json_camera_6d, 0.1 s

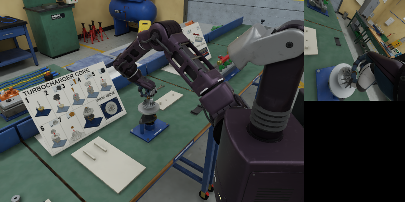R -15 -15 1020, 3 84 54, 100 -1 -4, 1, tips 13 28 90, 18 46 92, 6 38 53, -8 36 47, -18 35 43. Base. Camera 716, -3 -84 -54
{"arm": {"position": [-0.015, -0.015, 1.020], "rotation": [0.029, -0.543, 0.839, 0.999, -0.013, -0.043], "gripper": 0.001, "thumb": [0.013, 0.028, 0.090], "index": [0.018, 0.046, 0.092], "middle": [0.006, 0.038, 0.053], "ring": [-0.008, 0.036, 0.047], "little": [-0.018, 0.035, 0.043]}, "base": [0.000, 0.000, 0.000]}

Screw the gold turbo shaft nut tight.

{"arm": {"position": [-0.016, -0.012, 1.015], "rotation": [0.028, -0.541, 0.841, 0.999, -0.013, -0.042], "gripper": 0.003, "thumb": [0.015, 0.025, 0.090], "index": [0.016, 0.053, 0.091], "middle": [0.006, 0.036, 0.059], "ring": [-0.008, 0.034, 0.053], "little": [-0.017, 0.033, 0.047]}, "base": [0.000, 0.000, 0.000]}
